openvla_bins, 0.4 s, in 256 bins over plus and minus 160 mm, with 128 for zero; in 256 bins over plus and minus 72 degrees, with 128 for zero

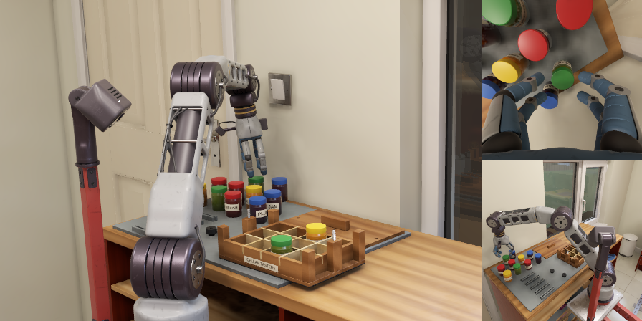R 40 22 2178, 17 96 23, -11 -21 97, 52, tips 18 -34 147, 18 34 146, -18 34 147, -18 -34 147. Base. Camera 601, -5 -97 -22

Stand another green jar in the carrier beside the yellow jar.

128 131 129 129 129 129 107 128 128 128 128 128 128 128 128 128 128 128 128 128 128 128
